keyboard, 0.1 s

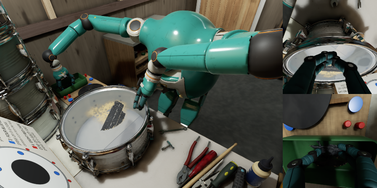R -524 591 831, 8 99 9, -65 12 -75, 42, tips 0 -30 145, 12 28 146, -12 30 147. L -50 464 478, -43 90 -7, 2 -7 -100, 0, tips 0 -5 139, 12 9 138, -12 2 143. Base. Camera 1378, -5 64 77, 100 7 0

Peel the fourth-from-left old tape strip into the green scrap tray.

R> f1
